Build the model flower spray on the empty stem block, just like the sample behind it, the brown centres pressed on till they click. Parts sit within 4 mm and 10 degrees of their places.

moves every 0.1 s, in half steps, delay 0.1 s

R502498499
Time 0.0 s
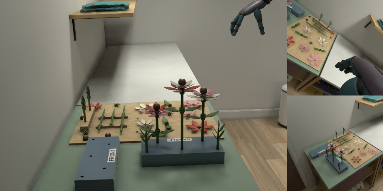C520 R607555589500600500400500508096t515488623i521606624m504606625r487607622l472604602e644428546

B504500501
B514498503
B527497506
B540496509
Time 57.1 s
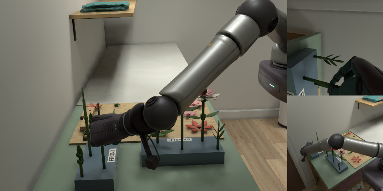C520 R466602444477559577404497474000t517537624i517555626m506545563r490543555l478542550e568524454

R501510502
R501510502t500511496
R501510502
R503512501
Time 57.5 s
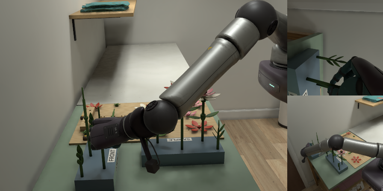C520 R466605444477559577404497474000t516537624i517555626m506545563r490543555l478542550e568526454

R503512503
R503512503
R503510501
R503506501
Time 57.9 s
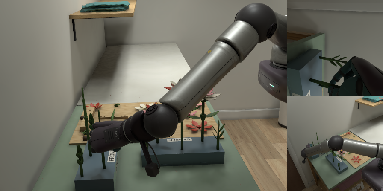C520 R466607444477559577404497474000t516537624i517555626m506545563r490543555l478542550e567528454

hold
hold
hold
Rt500505499i500494498
R503498501t499500500i500499500
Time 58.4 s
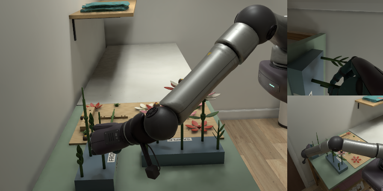C520 R466608444477559577404497474000t516537624i517555626m506545563r490543555l478542550e567528454

Rt500498500i500502500
R504498499t500496500i500504500
R505496492t500492499i499510499m500500502r500499502l500499501
R509494479t500493500m500497504r500496504l501498505
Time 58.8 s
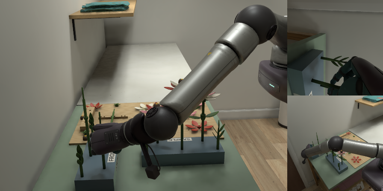C520 R466608444477559577404497474003t516534624i517557626m506545563r490543555l478542550e568528454

R514478463t500497500i499506500m500499507r500499505l500499504
R516458453i499501500m500500504r500499503l501498504
R514416463m500500504r500500506l500499504
R507378485498500501500t499501500m500500502l501499504
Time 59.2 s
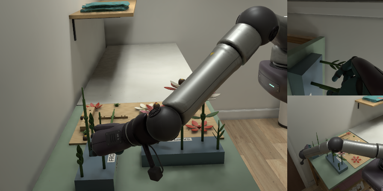C520 R468604437477559577404497474010t516529624i516565626m507543569r490541560l478540555e569527453

R503352503496500500500t499500500m500500502l500500503e512406525
R502344516m500500502r500500502e512400536
R500348534489502498500m500500502l500500501
R500354556481504496500m500500502
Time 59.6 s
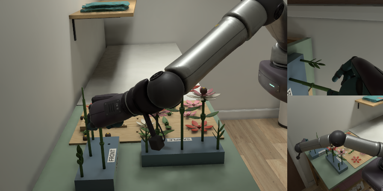C520 R468580437477561576404496474010t515529624i516565625m507543571r490540565l478539559e572510458

R498374591468504495500m500500502
R496398619459504494500
R495428645450506493500m500501502
R495452656445508491500
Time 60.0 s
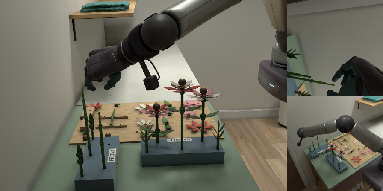C520 R467560452480575564403494477010t515529624i516565625m507543573r490540566l478539559e576488475

R495472662443508492500
R496486664441506492500
R495492662441506492500
R495494662443506492500
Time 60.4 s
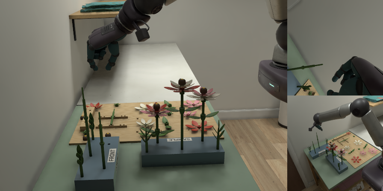C520 R466556478487593536402493483010t515529624i516565625m507544574r490540566l478539559e578475498

R495494660443508492500e497480644
R494496665443508492500e497494638
R493496667441508492500e494506635
R494498669441508492500e491522645
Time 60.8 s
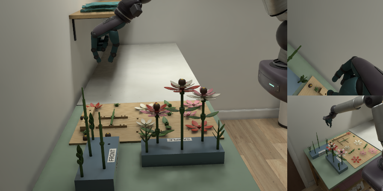C520 R465556505493600503401494490010t515529624i516564625m507544574r490540566l478539559e577473522

R494504669440506493500e487538657
R496512669441506492500e486556659
R495532662442506494500
R496554653446506493500
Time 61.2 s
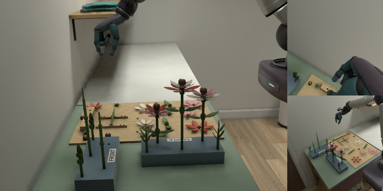C520 R464557532498595469400496495010t515529624i516564625m507544574r490540566l478539559e575481548

R498586629453506494500
R498612606462506495500
R499634571475504497500
R502646544484502498500
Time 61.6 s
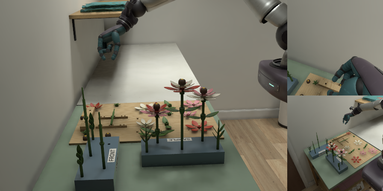C520 R463572553500583445400499500010t515529624i516564625m507544574r490540566l478539559e570499568

R502652521
R502654510496500500500
R502648506
R504638505498502501500
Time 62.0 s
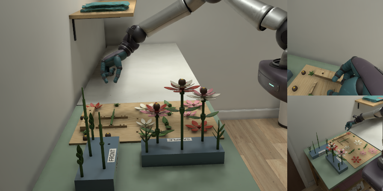C520 R463598557501580440400500499010t515529624i516564625m507544574r490540566l478539559e565517576

R503612503
R503582501
R502546499
hold
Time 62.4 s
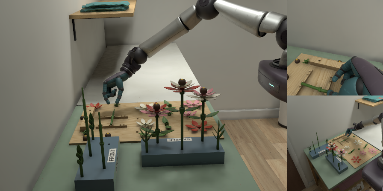C520 R463617558500580439400500500010t515529624i516564625m507544574r490540566l478539559e562529578

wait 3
R502498499
R501500497
hold
hold
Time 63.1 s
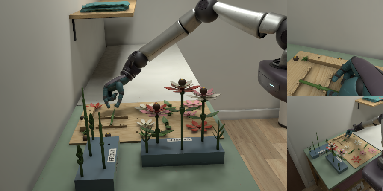C520 R463619558500580440400500500010t515529624i516564625m507544574r490540566l478539559e562529578

hold
R501516497
R501532497
R501544497
R502538499
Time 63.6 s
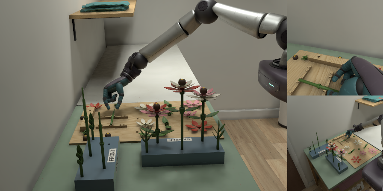C520 R463622557500580440400500500010t515529624i516564625m507544574r490540566l478539559e561533578

R502526499
hold
R502502499
hold
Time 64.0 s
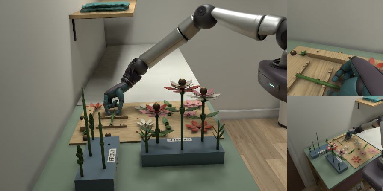C520 R463627557500580440400500500010t515529624i516564625m507544574r490540566l478539559e561535578

hold
Rt500504500i500495500
hold
Rt500504500i500495500
Rt500504500i500495500
Rt500504500i501495500
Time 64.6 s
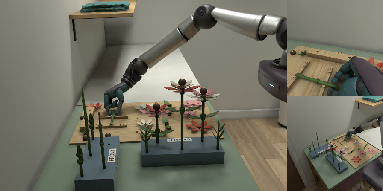C520 R463627558500580440400500500004t515533624i516559626m507544574r490540566l478539559e561535578

Rt500504500i501495500
Rt500504500i501494500
Rt500502499i500497499
Rt501506498i501493497m500500498r500500499l501500499
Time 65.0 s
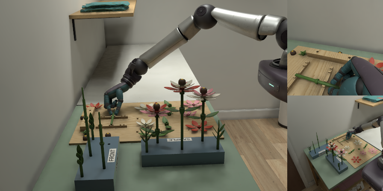C520 R463627558500580440400500500000t515536625i516556627m507544574r490540566l478539559e561535578

Rt501510496i502489494m500500497r500500497l501500497
R502490499t501513496m500500497
R503474497t501514496i502490496m500500497r500500497
R503450490502494506500t501514496i502487496m500500497r500500497l501500497
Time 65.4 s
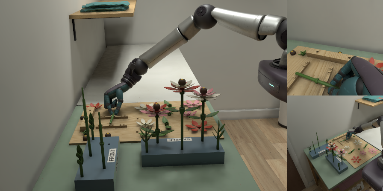C520 R463626558500580440400500500000t515537624i516554625m507544572r490540563l479539557e561534578

R505430473508486514500m500500497
R504418455514474525500t501511497i502485495m500500497r500500497
R506418438520466535500m500500497r500500497l500500498
R506422427522460541500
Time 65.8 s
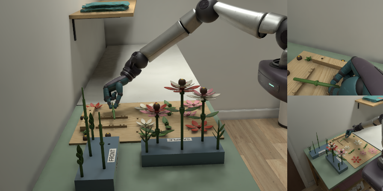C520 R463615553498583444401491491000t514537624i516554626m507544568r490540560l479539554e565526580

R509424422525456544500t502513496m500500497r500501498l500501498
R508424420526456546500
R509424422524456546500
R509424422524456546500t503513496m500501498r499501499l500501499
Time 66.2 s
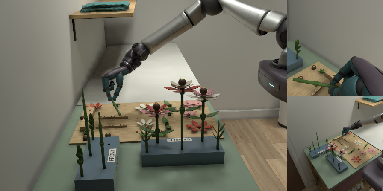C520 R464602540488589455412469463000t514537625i516554626m507544565r491541558l479540552e569521582

R509424424523456545500
R509426424525456544500
R509426422523454545500i502487495r500501499l500501499
R509428422523454545500
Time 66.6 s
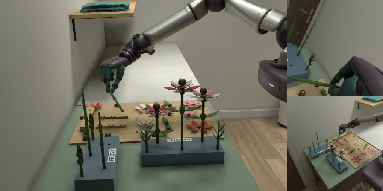C520 R464589527474590464436456437000t515537625i516554626m507545563r490541557l479541551e571518582

R509432424523456545500
R511438423523456545500
R509446424524456546500
R509454424526456546500
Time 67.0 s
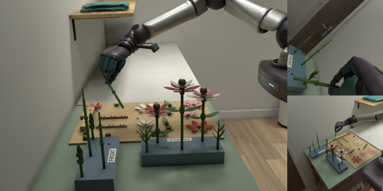C520 R465578514460586468468454417000t515537625i516554626m507545563r490542556l478542551e571517581

R509464424525456544500e480496480
R510476426525456544500e475502480
R508492426523456545500e471512479
R508518426523456545500e465530481
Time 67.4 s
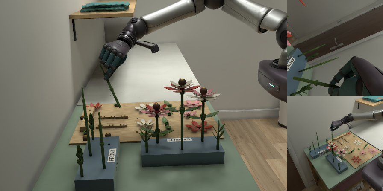C520 R466572501446578468504464407000t515537625i516554626m507545563r490542556l478542551e567517578

R508546426523456545500
R509568428523456545500
R509582433523458543500
R506580444520466535500
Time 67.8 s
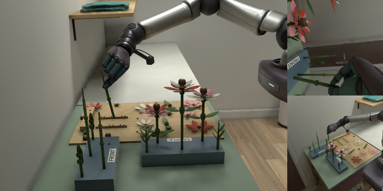C520 R467579488436566462536482408000t515537625i516554626m507545563r490542556l478542551e560526575

R505572462514476525500
R503552480509488514500
R503530492504494505500
hold
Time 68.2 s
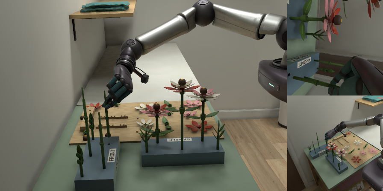C520 R467591482432560458550496413000t515537625i516554626m507545563r490542556l478542551e556532572

hold
hold
hold
R502502499496500500500
R502506499492500501500
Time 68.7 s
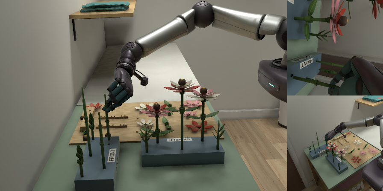C520 R467592481432560457550495414000t515537625i516554626m507545563r490542556l478542551e556533572

R503510501492500501500
R503512501
R502512499
R502512499498500501500
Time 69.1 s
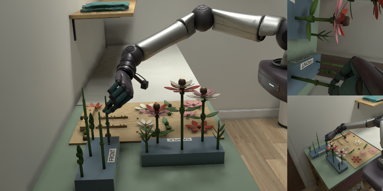C520 R467594481432558455550493414000t515537625i516554626m507545563r490542556l478542551e557537574

R502512499
R502512499
R502510499
R502510499
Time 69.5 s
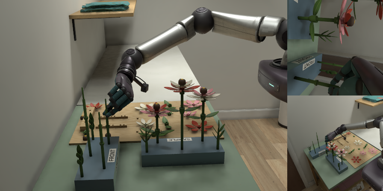C520 R467596481432558455550492414000t515537625i516554626m507545563r490542556l478542551e556539574

R503512501
R503512501
R503512501
R502512499
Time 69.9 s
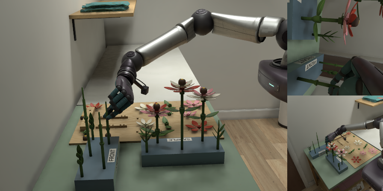C520 R467598481432558455550492414000t515537625i516554626m507545563r490542556l478542551e556541574

R502512499
R502512499
R503512501t504513496r500501499
R503512501
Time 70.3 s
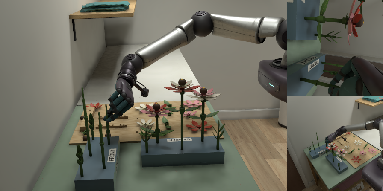C520 R467601481432558455550492414000t515537625i516554626m507545563r490542556l478542551e556542574

R502512499
R502510499
R502508499
hold
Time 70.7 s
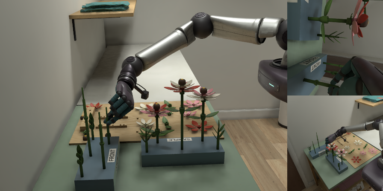C520 R467603481432558455550492414000t516537625i516554626m507545563r490543555l478542550e556544573

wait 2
Rt501507498i501494498
R502498499t501500500i500499500
Rt500498500i500502500
R504498500t501495500i500503500
